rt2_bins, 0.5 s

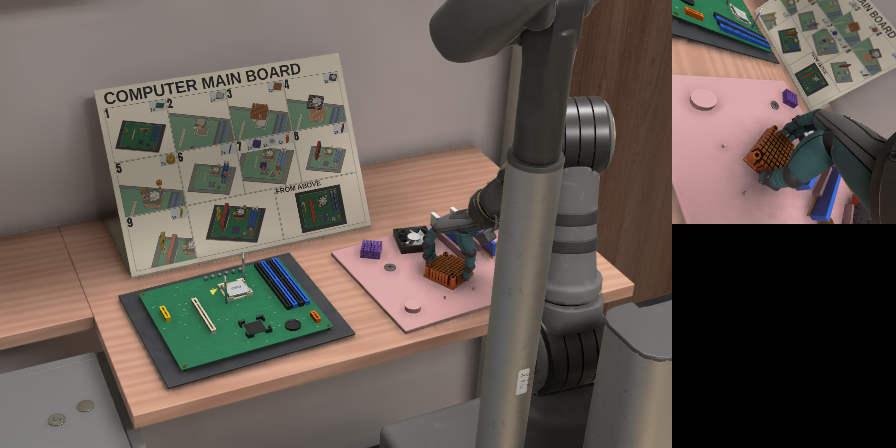R 429 -55 897, 0 0 -100, 89 45 0, 52, tips 13 8 104, 19 72 105, 5 72 105. Base. Camera -779 674 1831, 78 -34 -52, -40 -92 1

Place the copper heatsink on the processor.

0 134 151 152 128 128 123 137 128 128 128 128 128 128 128 128 128 128 128 128
